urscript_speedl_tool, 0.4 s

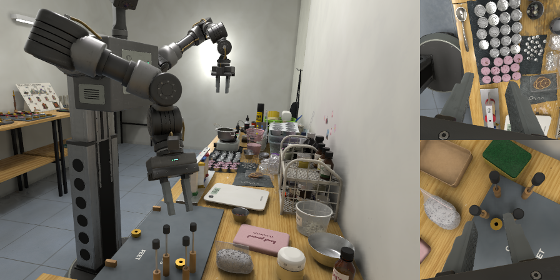R -56 301 578, 24 87 -44, -87 0 -49, 33. L 66 91 1444, 0 100 0, 87 0 -49, 40. Base. Camera 461, 1 24 97, 100 -4 0

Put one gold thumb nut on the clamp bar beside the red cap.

speedl(in_tool([-0.019, -0.001, 0.030, 0.01, -0.14, -0.01]), a=5) # right
rq_move(180) # right
speedl(in_tool([0.000, 0.000, 0.000, 0.00, 0.00, 0.00]), a=5) # left
rq_move(163) # left
set_base([0.000, 0.000, 0.000])
